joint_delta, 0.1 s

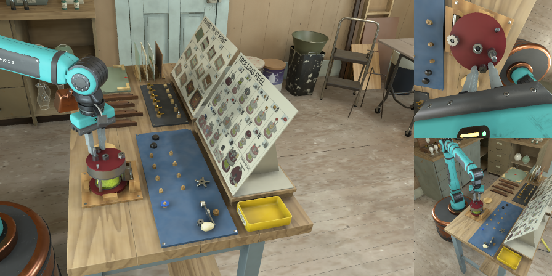R joints 45 -8 107 0 81 -144, 422 -367 111, 0 0 -100, -99 -15 0, 24. Camera 113 -1252 742, 53 65 -54, 80 -60 6

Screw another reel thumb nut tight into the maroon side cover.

R500500499500502500476
